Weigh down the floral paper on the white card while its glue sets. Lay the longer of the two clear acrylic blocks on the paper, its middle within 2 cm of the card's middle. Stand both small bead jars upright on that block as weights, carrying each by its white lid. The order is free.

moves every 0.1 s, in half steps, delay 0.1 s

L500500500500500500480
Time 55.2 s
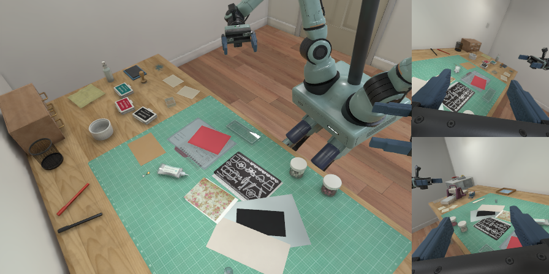C547 R523624470501507400400500499094e587583538 L589619362409507540539483591094e665588405

L494504506499502498500
L487512514495502496500
L471530533490506492500
L452548556485510486500
L435564575481514479500
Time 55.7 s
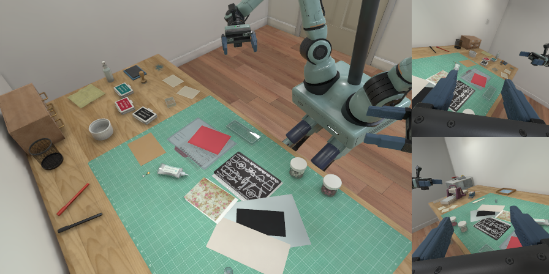C547 R523624470501507400400500499094e587583538 L585623367410512542540486590074e665587405

L425574586476516475500
L421576588475518473500
L423578589473518474500
L423578589474518476500
L423578589474516476500
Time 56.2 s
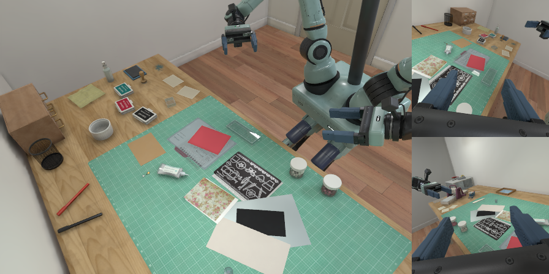C547 R523624470501507400400500499094e587583538 L569638384420535548549493587074e661586406

L423576589476516475500
L423576589476516475500
L423576587476518475500
L423576587474518476500
L423576587473518474500
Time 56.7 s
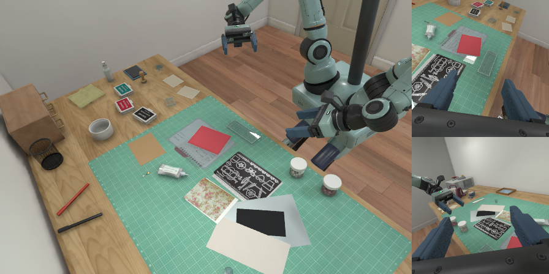C547 R523624470501507400400500499094e587583538 L553654402434557549559498581074e649585405

L423574587474516476500
L423574587474516476500
L425576586474516476500
L424576584474516476500
L426578583476518475500
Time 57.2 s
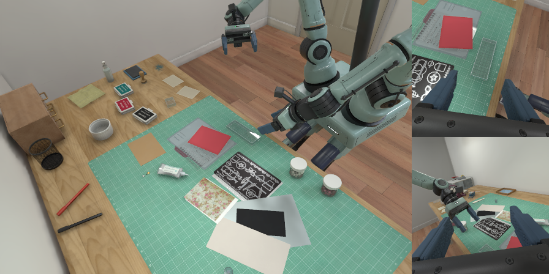C547 R523624470501507400400500499094e587583538 L539668418451574545567500574074e634586405

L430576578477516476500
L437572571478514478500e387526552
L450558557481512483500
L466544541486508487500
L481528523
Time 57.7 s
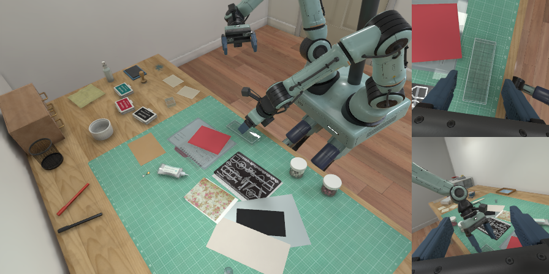C547 R523624470501507400400500499094e587583538 L525684434469588536575500566074e607592414

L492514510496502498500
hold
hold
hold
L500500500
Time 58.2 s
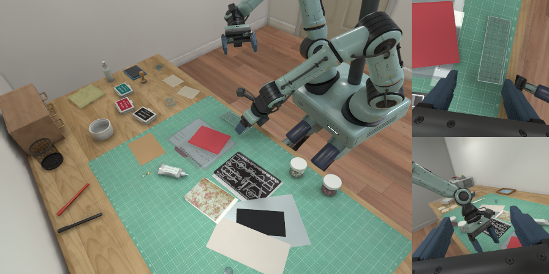C547 R523624470501507400400500499094e587583538 L524685435470589535576500565074e605592416

L497500506
L492504521
L483510542
L474520566502502499500
L469530578
L472540574
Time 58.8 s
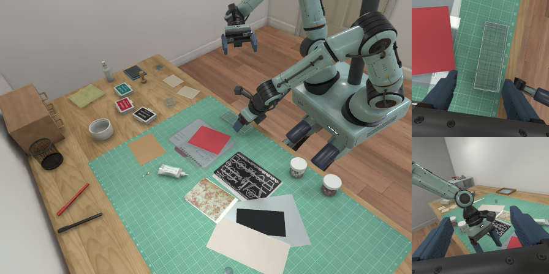C547 R523624470501507400400500499094e587583538 L522687440470589535576500565074e602593418

L476542558
L486538536500500500500
L492528518
hold
hold
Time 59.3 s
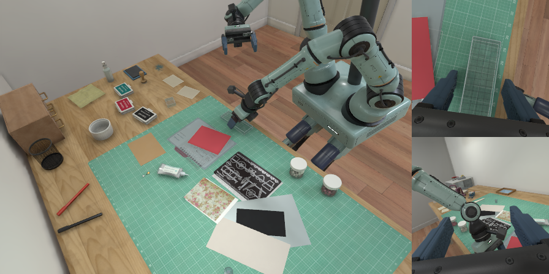C547 R523624470501507400400500499094e587583538 L518695452471589536577500564074e594598424

hold
hold
L500500500500500500460
L500500500500500500460
L500500500500500500460
L500500500500500500490
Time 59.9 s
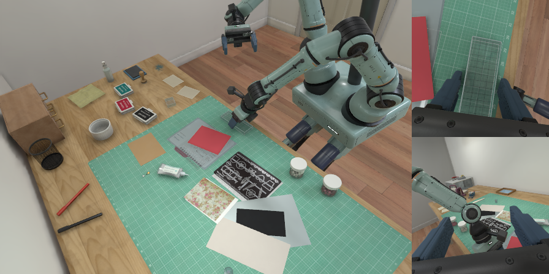C547 R523624470501507400400500499094e587583538 L518695452471589536577500564049e594598424

L500500500500500500490
L500500500500500500490
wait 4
L498488497
L496472489500498500500
L487452461500490500500
L476442431500482500500
L465444400500472500500
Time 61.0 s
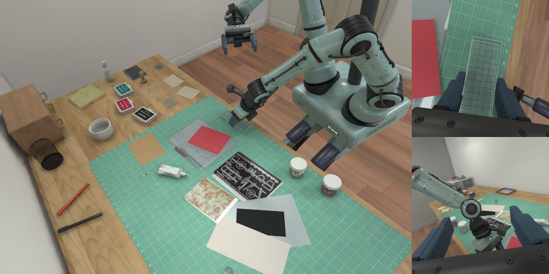C547 R523624470501507400400500499094e587583538 L516690449470589535575500566049e596597424

L459456383500466500500
L456470373500462500500
L456480368500460500500
L455490367500460500500
L456496366498462501500
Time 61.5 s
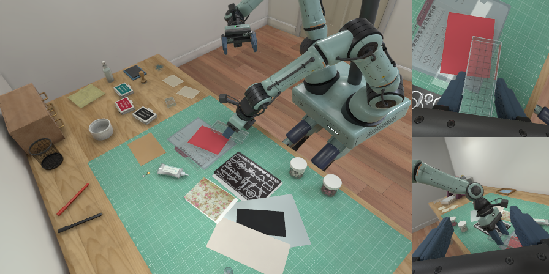C547 R523624470501507400400500499094e587583538 L508683424463589527557499582049e597597419

L456500366498462501500
L456502366498462501500
L456508366500460500500
L456510366500460500500
L456514366501460502500
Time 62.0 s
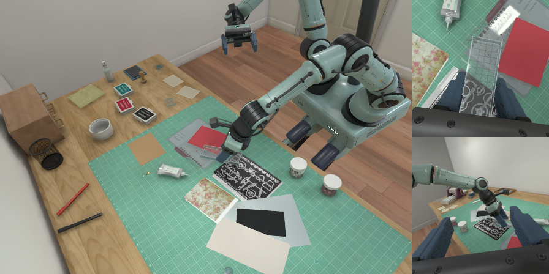C547 R523624470501507400400500499094e587583538 L499683397457589515532499595049e590605415

L458518369499462503500
L462522379499464503500
L465522393498468501500
L474520420498476501500
L482516446498484501500
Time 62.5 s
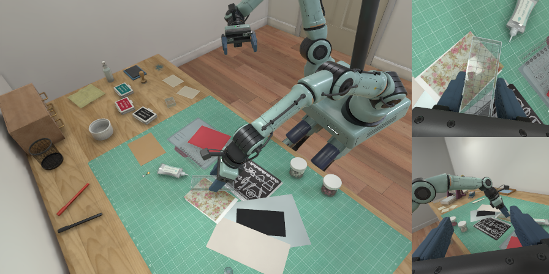C547 R523624470501507400400500499094e587583538 L491687372454589504507499600049e582620408

L490510471500490500500
hold
L498500497
hold
hold
L499510494
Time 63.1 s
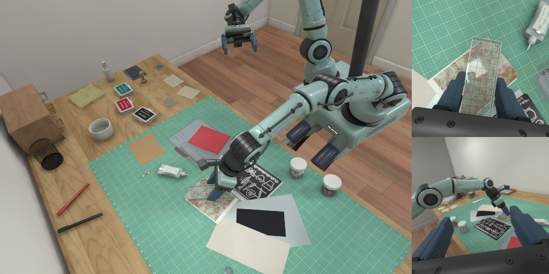C547 R523624470501507400400500499094e587583538 L489689367454589501501500600049e579627405

L496520489
L496528489
L497526490499502503500
L497520495
L501514497
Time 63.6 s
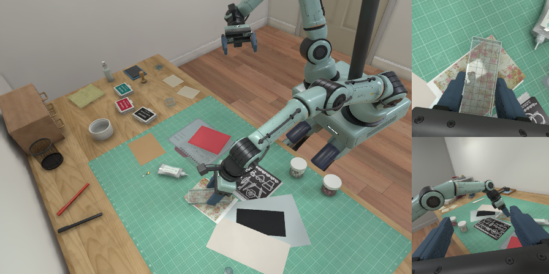C547 R523624470501507400400500499094e587583538 L488694365453589501501500600049e578631404

L501508497500500500500
hold
L500500500
hold
hold
L500500500500500500520
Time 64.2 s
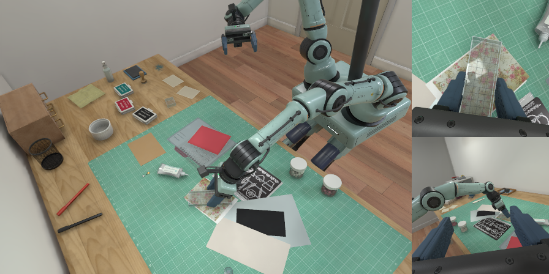C547 R523624470501507400400500499094e587583538 L488695365454589501501500600049e578631404

hold
L500500500
hold
hold
hold
L507490500500500500505
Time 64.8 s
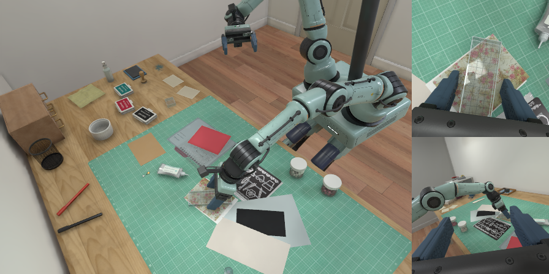C547 R523624470501507400400500499094e587583538 L488695365454589501501500600069e578631404

L520476502
L543456507499496503500
L571442514499490503500
L595438523498484504500
L611444528499480505500
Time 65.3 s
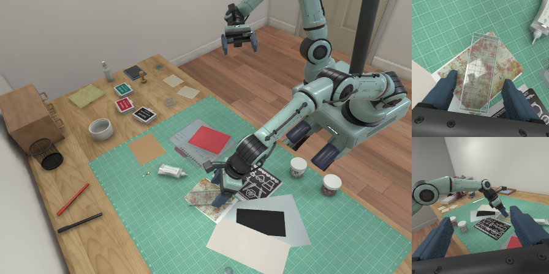C547 R523624469501507400400500499094e587583538 L494689365453588500499500600074e583620405

L619454533499478505500
L624462534500478504500
L626468537500478504500
L625474536500478504500
L613482536500480504500
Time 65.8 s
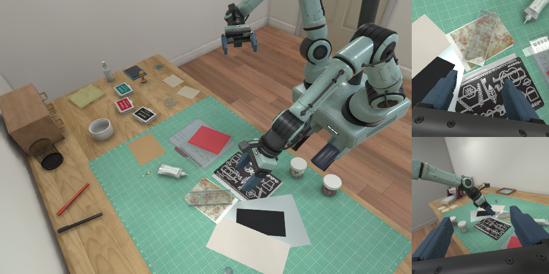C547 R523624470501507400400500499094e587583538 L520678372449585490483501599074e609591412

L602488531499482503500
L588492527499484503500
L576494523501486502500
L565496520501488502500
L559500519501488502500
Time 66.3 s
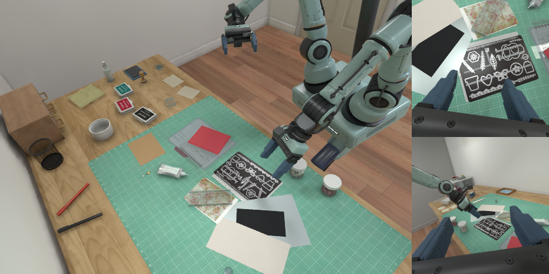C547 R523624470501507400400500499094e587583538 L539675378448584484471501596074e627584415

L555500519501490502500
L560500520499488503500
L573502522499486503500
L575506521498486504500e539480558
L563508516499488503500
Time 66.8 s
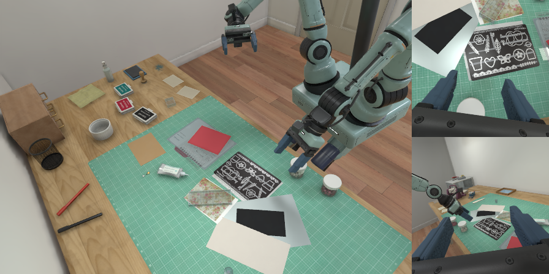C547 R523624470501507400400500499094e587583538 L552676382448583480463500593074e636580422

L543510510
L522508506500496500500
L510504501
hold
hold
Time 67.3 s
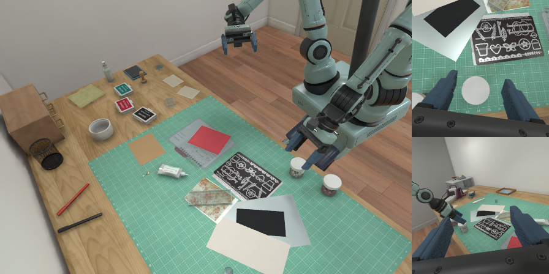C547 R523624470501507400400500499094e587583538 L559677384448582477459500591074e638579425

hold
L501512502
L505524501
L507540500
L509546499
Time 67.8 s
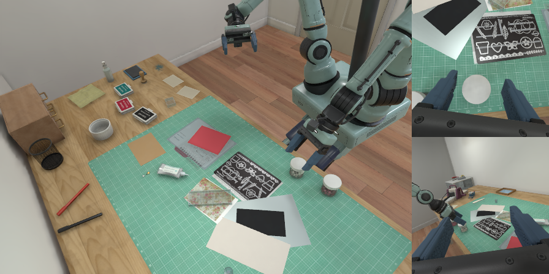C547 R523624470501507400400500499094e587583538 L560680384448582477459500591074e637579423

L507542500
L504532500
hold
L500508500
hold
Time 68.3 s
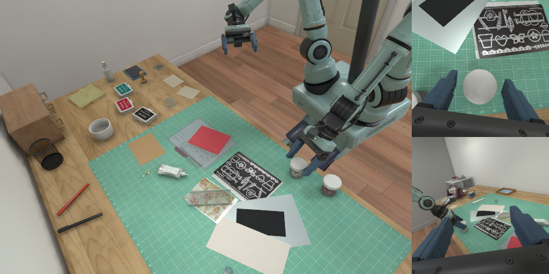C547 R523624470501507400400500499094e587583538 L561686384448582477459500591074e635581419

hold
hold
L500500500500500500469
hold
hold
hold
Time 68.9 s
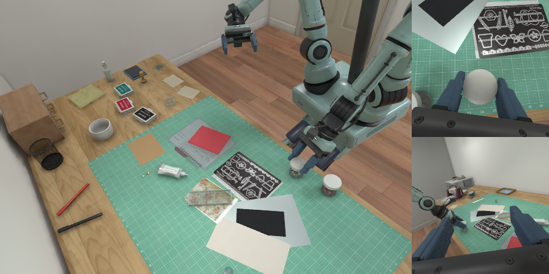C547 R523624470501507400400500499094e587583538 L561686384448582477459500591051e635581419

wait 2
L495486499
L486472496
L454454490
L422444481500502500500e454500536
L394448474
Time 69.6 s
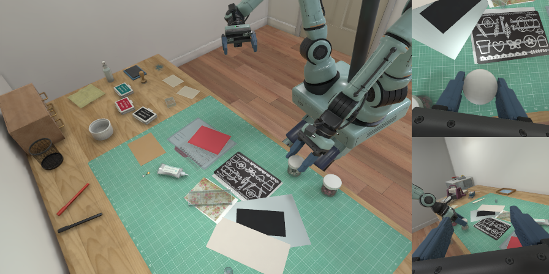C547 R523624470501507400400500499094e587583538 L555680383448582477459500591051e633580422

L379458471
L369470470500504500500
L363478469
L360486466
L358492467501502502500
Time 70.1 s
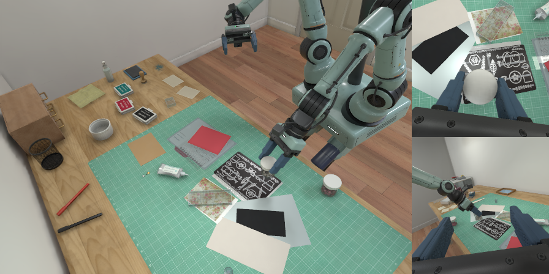C547 R523624470501507400400500499094e587583538 L532674377448583478461501592051e617584426

L357498465
L357500465499504503500
L356504464
L359508464
L367514467
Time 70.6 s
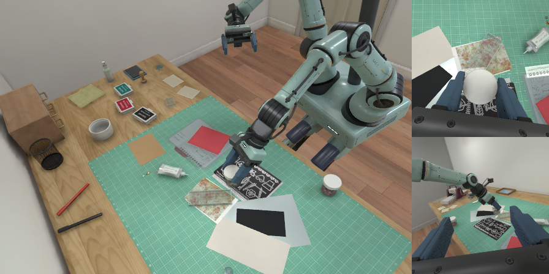C547 R523624470501507400400500499094e587583538 L500674369448582479463500593051e588604424

L381518470500502500500
L408518477
L435516485
L463510492499502503500
hold
